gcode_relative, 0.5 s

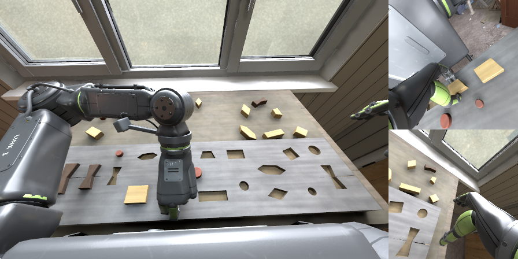R 278 -471 160, 1 0 -100, 99 -16 1, 96, tips 15 -12 123, 21 106 124, 4 106 125, -13 107 122, -28 104 102. L 174 42 69, -2 -1 -100, 100 -3 -2, 33, tips 16 -22 124, 24 -70 125, 7 -70 125, -10 -43 56, -22 -41 51. Base. Head -2 51. Camera 95 -5 424, 63 -2 -78, -4 -100 0

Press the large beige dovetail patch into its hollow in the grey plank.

T1 G91 G1 X0.3 Y0.2 Z0.0
T2 G91 G1 X12.9 Y0.1 Z23.5 A0.7 B-2.6 C0.0 S39.0
T2 M100 (thumb) -0.6 0.9 0.0
T2 M100 (index) 0.1 -2.5 0.1
T2 M100 (middle) -0.9 -1.8 0.1
T2 M100 (ring) -0.2 1.2 7.1
T2 M100 (little) -0.3 1.2 5.6
